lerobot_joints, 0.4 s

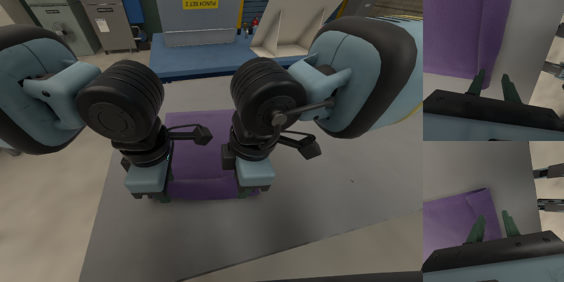R joints 145 28 -98 124 -72 82 3, 378 -75 71, -4 0 -100, -100 -1 4, 38. L joints 143 30 -95 125 106 -84 3, 378 84 72, -3 0 -100, -100 1 3, 38. Torso joints 280. Base. Head -3 48. Camera 230 -4 378, 67 -3 -74, -5 -100 0
{"right_j1.pos": 145.0, "right_j2.pos": 27.6, "right_j3.pos": -98.2, "right_j4.pos": 123.6, "right_j5.pos": -72.2, "right_j6.pos": 81.6, "right_j7.pos": 2.7, "right_grip.pos": 34, "left_j1.pos": 142.6, "left_j2.pos": 29.7, "left_j3.pos": -95.5, "left_j4.pos": 125.0, "left_j5.pos": 106.1, "left_j6.pos": -84.2, "left_j7.pos": 3.4, "left_grip.pos": 34, "t1.pos": 279.6, "forward.pos": 0.0, "left.pos": 0.0, "turn_left.pos": 0.0, "pan.pos": -3.0, "tilt.pos": 48.1}

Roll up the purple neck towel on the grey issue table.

{"right_j1.pos": 148.1, "right_j2.pos": 26.1, "right_j3.pos": -102.0, "right_j4.pos": 134.3, "right_j5.pos": -86.6, "right_j6.pos": 77.7, "right_j7.pos": 15.9, "right_grip.pos": 34, "left_j1.pos": 144.6, "left_j2.pos": 28.3, "left_j3.pos": -99.0, "left_j4.pos": 135.3, "left_j5.pos": 91.5, "left_j6.pos": -81.3, "left_j7.pos": 16.1, "left_grip.pos": 34, "t1.pos": 279.7, "forward.pos": 0.0, "left.pos": -0.2, "turn_left.pos": 0.0, "pan.pos": -3.0, "tilt.pos": 48.1}
